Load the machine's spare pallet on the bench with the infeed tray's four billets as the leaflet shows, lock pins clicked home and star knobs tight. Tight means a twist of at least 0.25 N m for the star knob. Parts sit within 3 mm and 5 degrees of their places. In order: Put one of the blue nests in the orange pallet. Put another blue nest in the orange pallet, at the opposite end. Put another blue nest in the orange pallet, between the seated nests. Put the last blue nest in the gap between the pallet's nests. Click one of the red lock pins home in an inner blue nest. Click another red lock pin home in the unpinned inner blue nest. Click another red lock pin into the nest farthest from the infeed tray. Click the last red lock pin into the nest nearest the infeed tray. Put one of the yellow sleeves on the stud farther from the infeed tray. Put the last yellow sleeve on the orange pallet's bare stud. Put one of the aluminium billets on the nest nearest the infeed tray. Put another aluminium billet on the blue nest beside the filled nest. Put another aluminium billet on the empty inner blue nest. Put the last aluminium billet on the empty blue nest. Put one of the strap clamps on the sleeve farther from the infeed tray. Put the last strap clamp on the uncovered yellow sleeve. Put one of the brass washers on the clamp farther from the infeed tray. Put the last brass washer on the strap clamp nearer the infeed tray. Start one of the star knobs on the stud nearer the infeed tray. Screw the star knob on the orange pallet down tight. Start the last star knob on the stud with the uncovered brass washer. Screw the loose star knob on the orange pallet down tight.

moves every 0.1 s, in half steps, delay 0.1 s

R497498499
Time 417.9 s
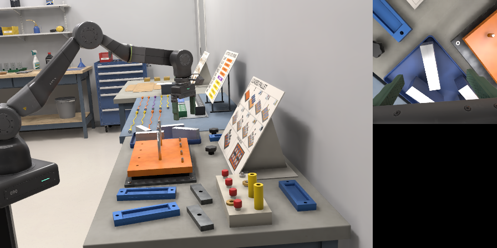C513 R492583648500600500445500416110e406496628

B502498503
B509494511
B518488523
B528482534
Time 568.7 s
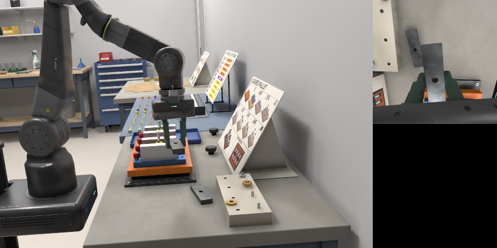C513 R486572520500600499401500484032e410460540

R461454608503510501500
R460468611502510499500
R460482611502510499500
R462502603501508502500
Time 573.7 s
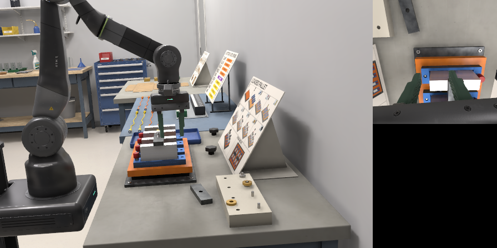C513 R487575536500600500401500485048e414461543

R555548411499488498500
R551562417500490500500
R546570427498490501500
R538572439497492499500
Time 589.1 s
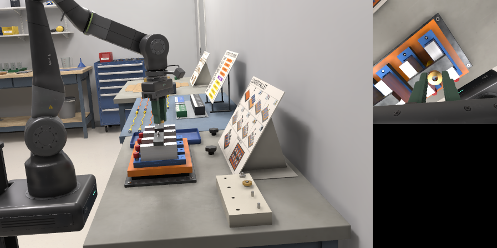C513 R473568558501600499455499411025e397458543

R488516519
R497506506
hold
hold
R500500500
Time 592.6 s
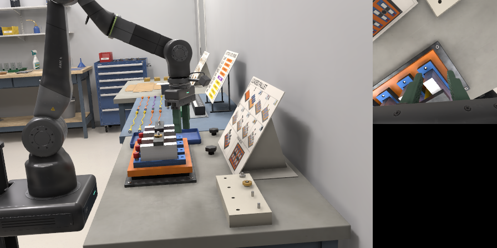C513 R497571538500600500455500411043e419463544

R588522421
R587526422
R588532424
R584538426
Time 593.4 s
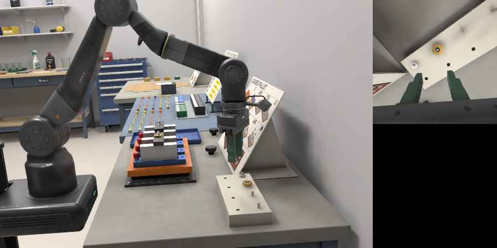C513 R532587507499600500455500411043e456482532

R526530478
R511514491
R503504498
hold
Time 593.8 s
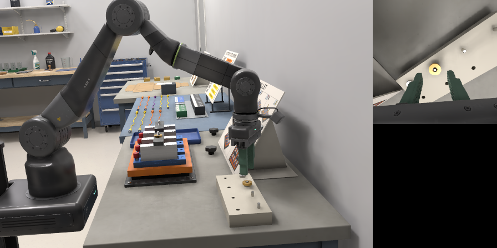C513 R536592504500600500455500411043e460485530

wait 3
R497498502
R496496500
hold
hold
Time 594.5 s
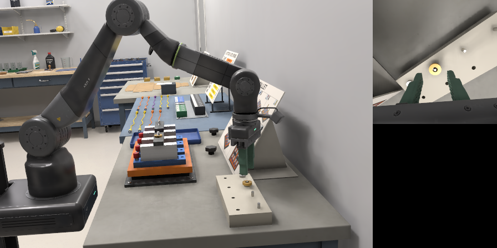C513 R535591504500600500455500411043e460485530

hold
R498516501500502500500
R498530501
R498534501
R498526501
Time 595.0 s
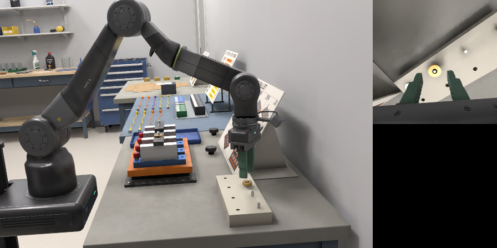C513 R535596504500600500454500411043e462487530

R498522501
R498518501
hold
hold
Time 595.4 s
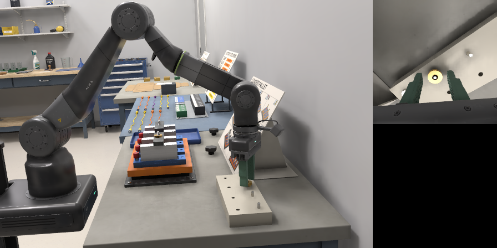C513 R535600504500600500454500411043e464489530

R498498501500500500471
hold
hold
hold
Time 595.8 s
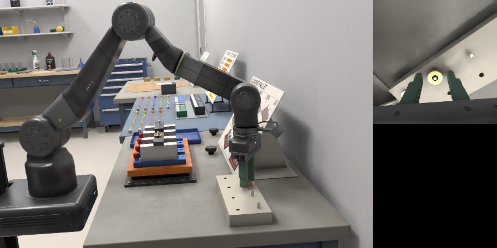C513 R535600504500600500454500411026e464489530

hold
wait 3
R497480502
R493462508
R480446525
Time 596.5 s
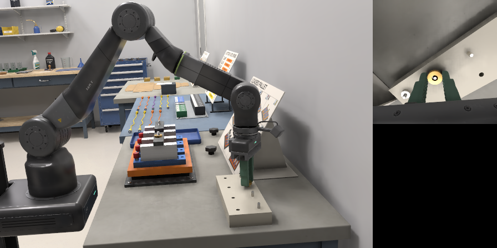C513 R535598504500600500454500411025e462487530

R468438544
R455432565
R445434580
R438438589
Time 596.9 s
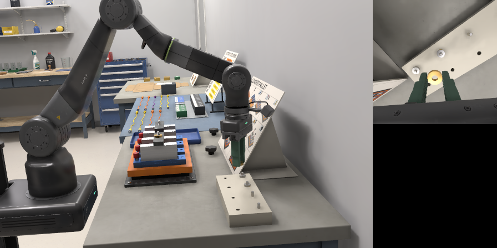C513 R528585515500600500454500411025e449476537

R437442592
R436448593
R434452594
R434456594
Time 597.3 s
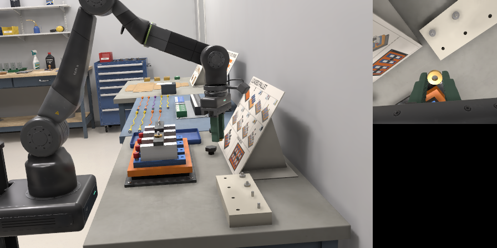C513 R515573535500600499454500411025e433468545

R435458595
R433462596
R432464597
R433468599
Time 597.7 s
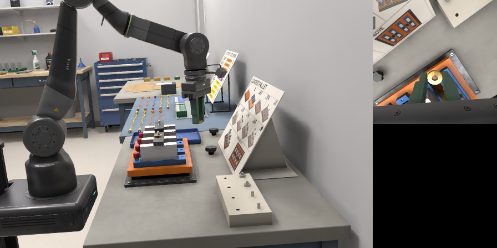C513 R501565555500600499454500411025e418462549

R431474600
R431482600
R431490600
R431504600
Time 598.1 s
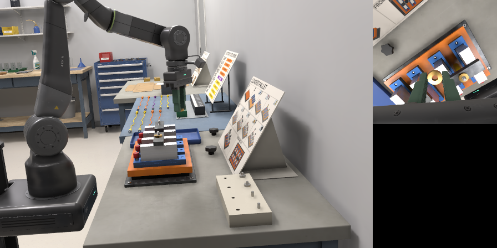C513 R487560577500600499454499411025e407460551

R434516598
R441530590
R449540576
R463540556
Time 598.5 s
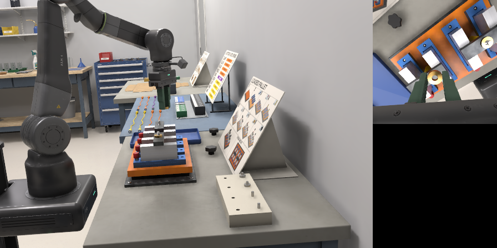C513 R474565597500600499454499411025e405461555

R476532535
R488518516
hold
hold
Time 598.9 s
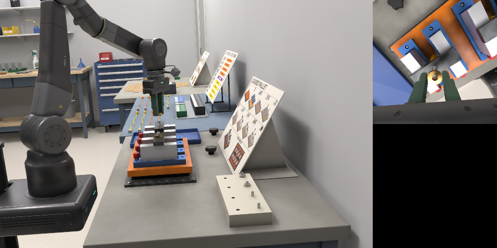C513 R469570603500600500454500411025e406461558

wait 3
R501500497
R501500495
hold
hold
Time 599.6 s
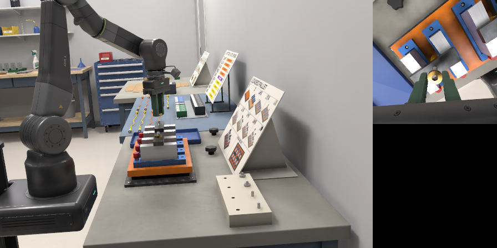C513 R470570603500600500454500411025e406461558

hold
R500512500
R498524501
R497528499
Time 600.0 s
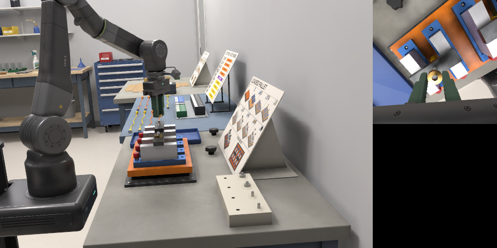C513 R470573603500600500454500411025e407462560

R499524498
R501524497
R499524498
R499516498
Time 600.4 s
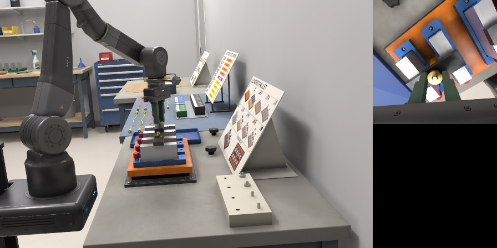C513 R470578603500600500454500411025e410463562

R499504498
hold
hold
R499500498500500500533
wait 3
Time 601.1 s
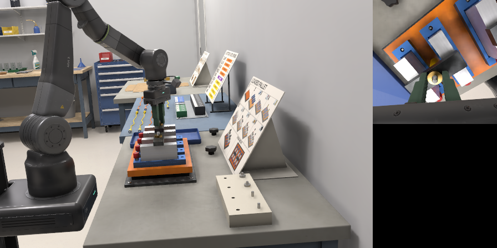C513 R469579603500600500454500411032e410463562

hold
hold
R501490502
R506472506
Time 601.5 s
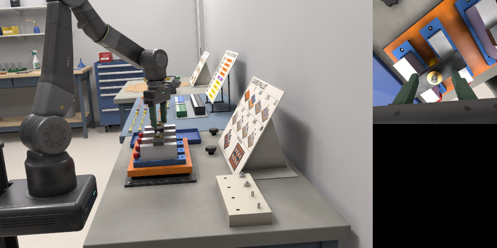C513 R469579603500600500454500411058e410463562

R517458522500492500500
R533452545500482500500
R546458564500464500500
R551472568500446500500
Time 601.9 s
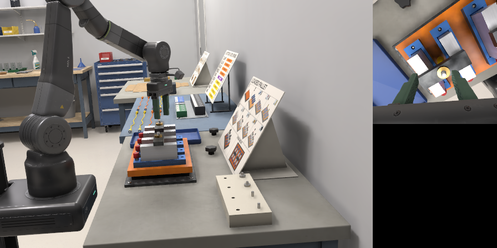C513 R475570610500600500463500407058e412464565

R551486568500436500500
R551494568502432499500
R551498568502430499500
R550502566500430500500
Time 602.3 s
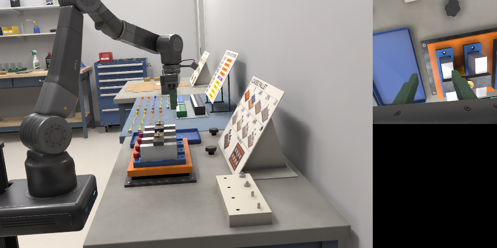C513 R486567625500600500510500401058e421469576

R550506566500432500500
R550512566502432499500
R550518566502432499500
R550524566502432499500
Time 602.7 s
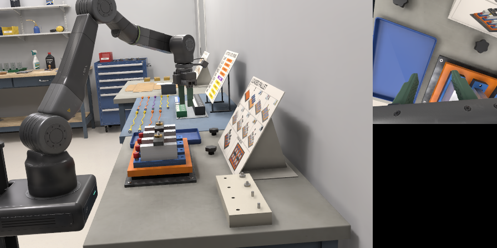C513 R497570640500600500558500418058e431479588

R550532566502432499500
R550540566501430497500
R550546566499430498500
R548554567500432500500
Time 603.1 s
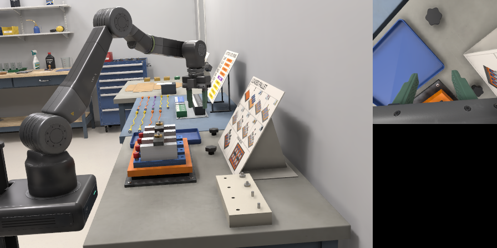C513 R508577654500600500590500457058e441493600

R547560565502440499500
R546564564502452499500
R538558554502468499500
R526546538502484499500
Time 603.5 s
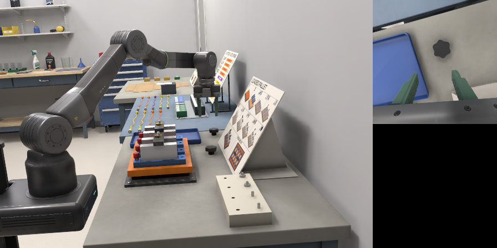C513 R519591668500600499600500497058e450514612

R515526519
hold
hold
hold
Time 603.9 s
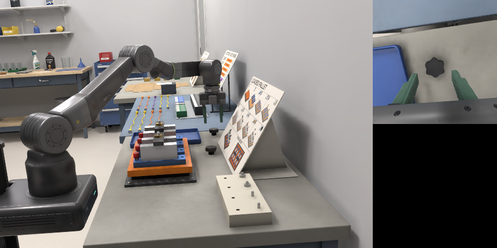C513 R522596672500600500600500501058e452519614

R497498499
hold
hold
R497496499
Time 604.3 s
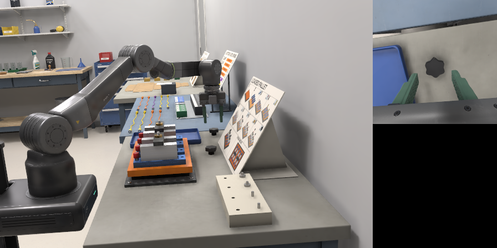C513 R522596672500600500600500501058e452519614

hold
hold
hold
R498518501
R499536503
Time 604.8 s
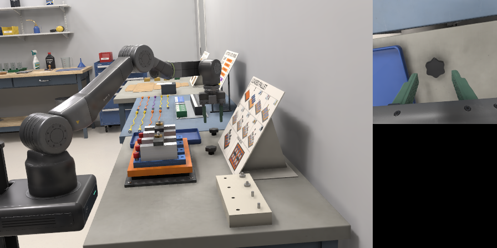C513 R522596673500600500600500500058e452520614

R498544501498500501500
R499538498
R499530498
R499522498
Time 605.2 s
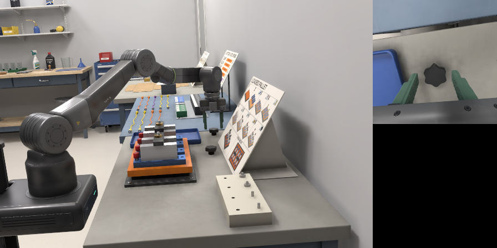C513 R522605673500600499600500500058e453524616

R497510499
hold
hold
R498498497500500500472
